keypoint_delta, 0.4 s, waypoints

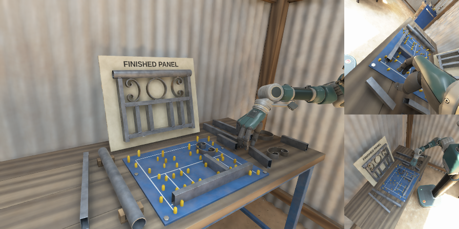R 312 323 665, -1 100 0, -85 -1 -53, 33, tips 15 23 125, 24 71 126, 6 70 126, -10 41 66, -21 39 60. Base. Camera 400, 1 30 95, 100 -3 0

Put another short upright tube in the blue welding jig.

R629501570504500503497500498t500500500i500500500m500500500r500500500l499500500 B500500500
